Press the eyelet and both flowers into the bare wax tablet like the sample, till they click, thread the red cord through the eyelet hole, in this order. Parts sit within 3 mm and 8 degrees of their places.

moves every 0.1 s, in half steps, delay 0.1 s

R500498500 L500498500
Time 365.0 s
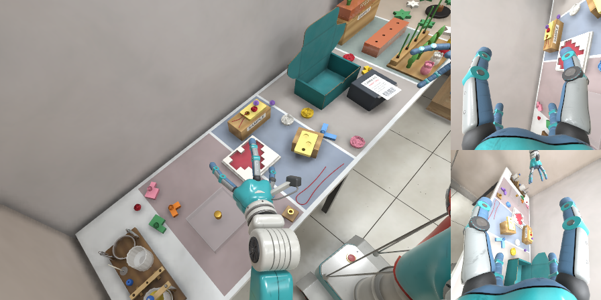C554 R624628391410523463459477588126t500427623i572500623m500572623r428500623e717658370 L497633329479530593591540507126t500573623i573500623m500427623r427500623e505653216

R500504498 L500504500
R502518498e506514501 L502516500e494506493
R502534498e511528502 L502534498e489516488
R500544500e508538500 L500544498e494528489
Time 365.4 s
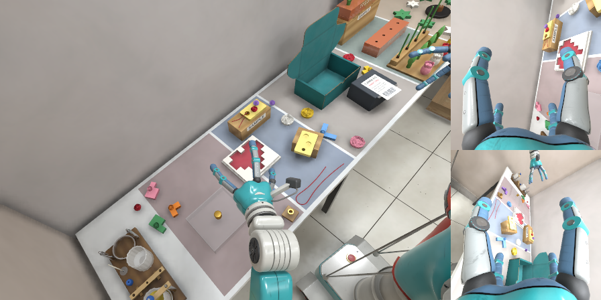C554 R624633390410523463458477588126t500427623i572500623m500572623r428500623e718661370 L498638328479531593592540507126t500573623i573500623m500427623r427500623e504655215

R500546500e506540499 L500546500e498534492
R502542500e506538499 L500544500e497532495
R502532498e505534503 L502532500e493528495
R500518498e504524507 L502516498e489518498
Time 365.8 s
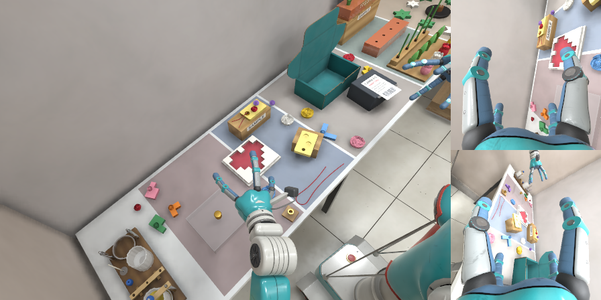C554 R624643390410523463458477588126t500427623i572500623m500572623r428500623e719670370 L497648329479531593592540507126t500573623i573500623m500427623r427500623e503662214

R500502500 Le494504499
hold
hold
hold
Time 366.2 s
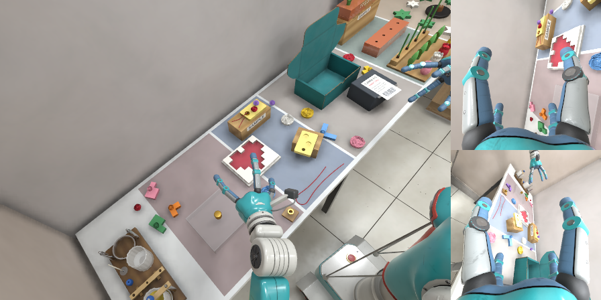C554 R624643391410523463459477588126t500427623i572500623m500572623r428500623e719671371 L497648328479531593591540507126t500573623i573500623m500427623r427500623e502662214

hold
B505500503
B517500511
B532501522
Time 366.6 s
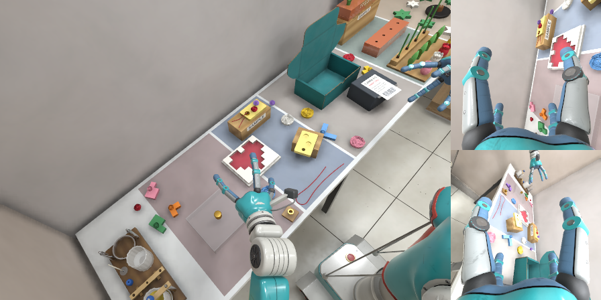C554 R622643392410523463458477588126t500427623i572500623m500572623r428500623e716671375 L496647329478530593591540508126t500573623i573500623m500427623r427500623e501662215

B544501531
R493500506 L495502505 B551501535
B552501538
B548502532
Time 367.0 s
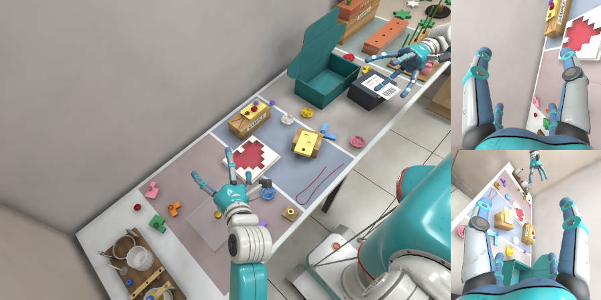C554 R598643410414523454449477583126t500427623i572500623m500572623r428500623e694671401 L479648334469530590590540517126t500573623i573500623m500427623r427500623e496662221

B538503524
B523503511
R509494494
R510494492
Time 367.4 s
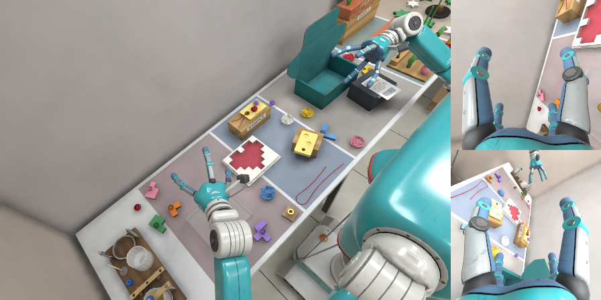C554 R585644418417523449445477580126t500427623i572500623m500572623r428500623e682671414 L470648336465531588589540522126t500573623i573500623m500427623r427500623e493662223

L503496497
hold
hold
hold
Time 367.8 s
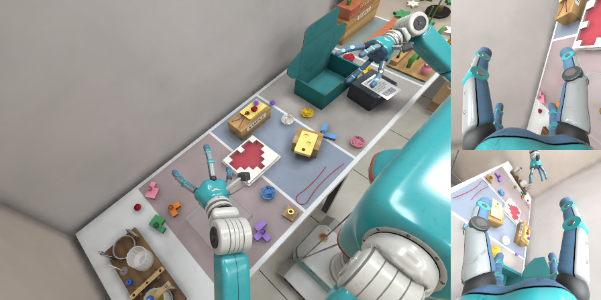C554 R586644418416523450445477581126t500427623i572500623m500572623r428500623e683671413 L470648337465531589589540521126t500573623i573500623m500427623r427500623e493662224

hold
hold
hold
L508502507491500498500t500493500i493500500m500507500r507500500 B500500500
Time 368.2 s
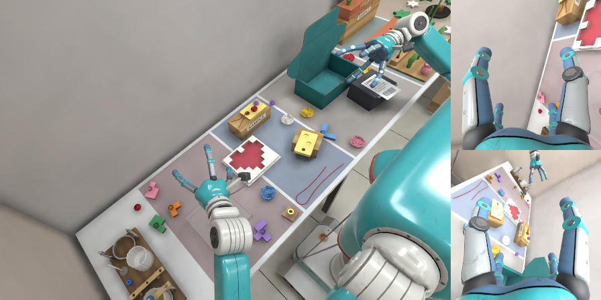C554 R586643418416523450446477581126t500427623i572500623m500572623r428500623e683671413 L470648337465531589589540521126t500573623i573500623m500427623r427500623e493662224

L515506513481500496500t500488500i488500500m500512500r512500500
L518508519471500496500t500489500i488500500m500512500r512500500
L520510518465502497500t500491500i489500500m500511500r511500500
L521510514463502498500t500494500i489500500m500511500r511500500
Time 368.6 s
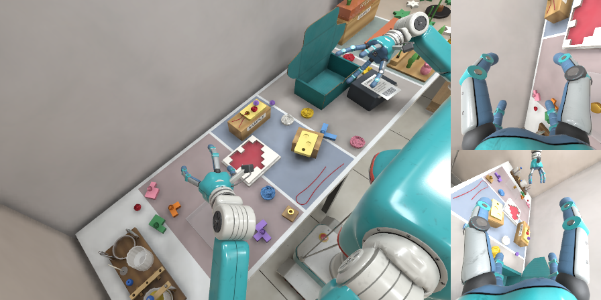C554 R586643418416523450446477581126t500427623i572500623m500572623r428500623e683671413 L473650340466546582590541514109t500561623i561500623m500439623r439500623e486657229

L521510512462502496500t500495500i489500500m500511500r511500500
L521508512462504496500t500495500i489500500m500511500r511500500
L521510512463506498500t500494500i489500500m500511500r511500500
L523512511465508497500t500492500i489500500m500511500r511500500
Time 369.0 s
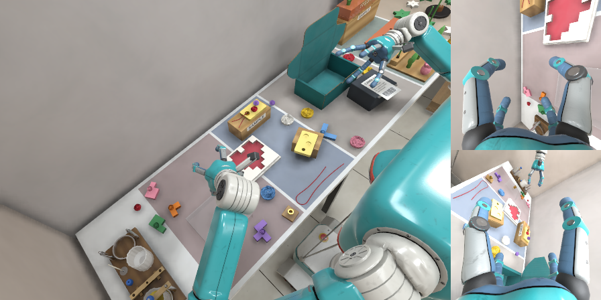C554 R586643418416523450446477581126t500427623i572500623m500572623r428500623e683671413 L478654343470570564591541498087t500553624i547500623m500453623r453500623e474645245

L525512511465510497500t500492500i488500500m500512500r512500500
L526512509465512497500t500491500i489500500m500511500r511500500
L528514508465514497500t500492500i495500500m500505500r505500500
L530518508467516499500t500490500i495500500m500505500r505500500
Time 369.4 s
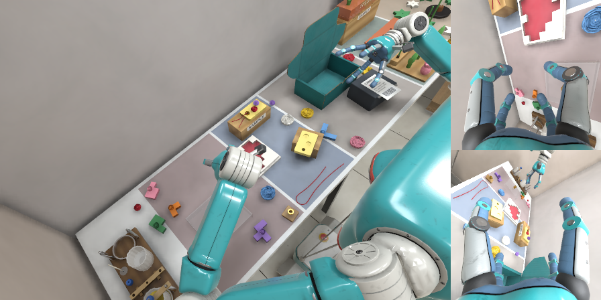C554 R586643418416523450446477581126t500427623i572500623m500572623r428500623e683671413 L483658345475584548591537482067t500544624i536500624m500464624r464500624e471641256

L535520509469520500500t500497499i497500499m500503499r503500499
L538522506471524500500t500489497i481500494m500519494r519500494e493472544
L542524503476526501500t500496500i499500500m500501500r501500500e493460532
L545526501482530504500t500496501e498482527
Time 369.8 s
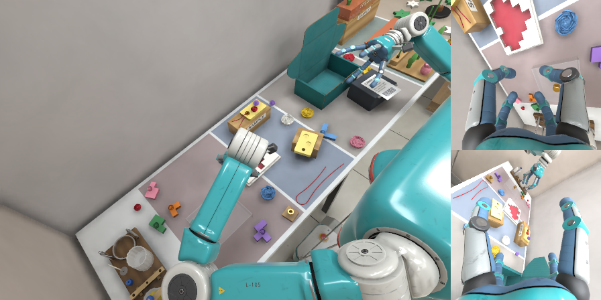C554 R586643418416523450446477581126t500427623i572500623m500572623r428500623e683671413 L491663346481593531586531460048t500535622i526500621m500474621r474500621e469638268

L549530498488534503500t500499501e503506522
L550530493493536504500
L549530490495536507500
L552530485495536507500
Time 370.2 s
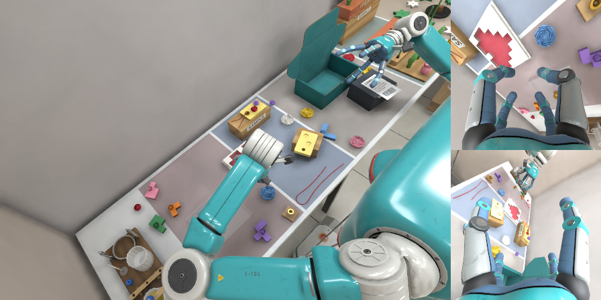C554 R586643418416523450446477581126t500427623i572500623m500572623r428500623e683671413 L502670345485595527571529436051t500533623i532500623m500468623r468500623e469636273

L552530483495536505500
L551532479490536502500
L550530475486534501500
L547528470481530498500
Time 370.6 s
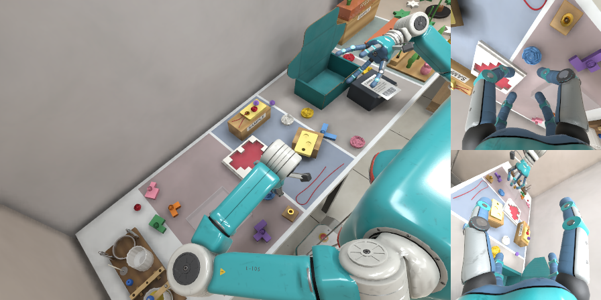C554 R586643418416523450446477581126t500427623i572500623m500572623r428500623e683671413 L514679340490597523548525416052t500533623i532500623m500468623r468500623e471641276

L542524468476526495500
L538520465474522491500
L534518466476518491500e501498516
L525514466480510494500e496484509
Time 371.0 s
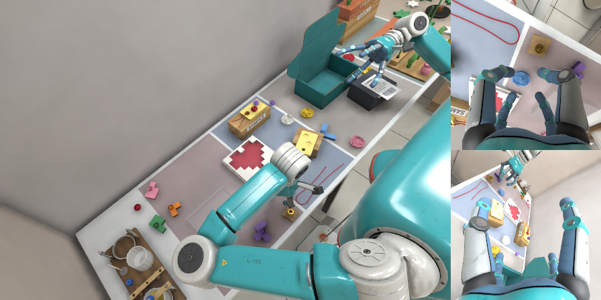C554 R586643418416523450446477581126t500427623i572500623m500572623r428500623e683671413 L523684332498600507533507406052t500533623i532500623m500468623r468500623e472642280

L520510467487504495500
L510504479
L503500493498500498500
hold
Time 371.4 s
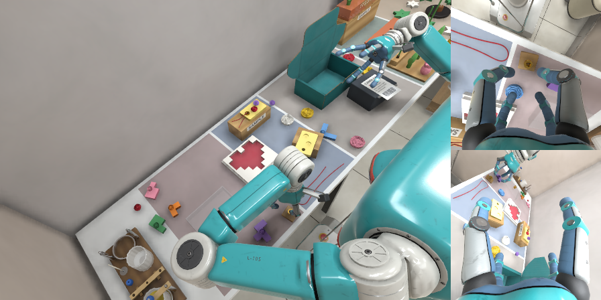C554 R586643418416523450446477581126t500427623i572500623m500572623r428500623e683671413 L525686328500600500531500405052t500533623i532500623m500468623r468500623e471641280

L502496500
L502498498t500496500i495500500m500505500r505500500
L507506492t500495500
L514518487i494500500m500506500r506500500
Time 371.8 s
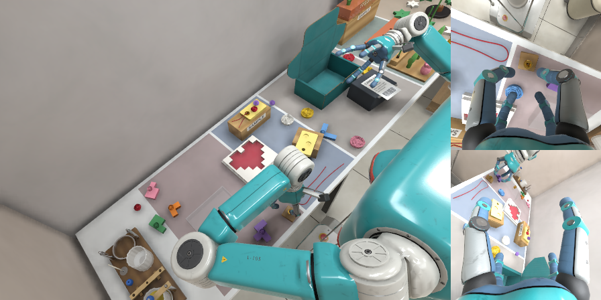C554 R586643418416523450446477581126t500427623i572500623m500572623r428500623e683671413 L526686328500600500531500405048t500531623i531500623m500469623r469500623e471641280

L517528486t500495500i494500500m500506500r506500500
L514534487t500495500i494500500m500506500r506500500
L509534492i494500500m500506500r506500500
L503532497t500495500i494500500m500506500r506500500
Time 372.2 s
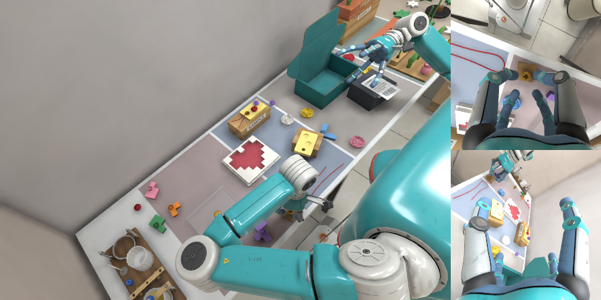C554 R586643418416523450446477581126t500427623i572500623m500572623r428500623e683671413 L529693325500600500531500405035t500525623i524500623m500476623r476500623e472646279

L502524500t500495501i494500500m500506500r506500500
L500516498t500495501i494500500m500506500r506500500
L500506500t500495500i494500500m500506500r506500500
Lt500494499i494500499m500506499r506500499
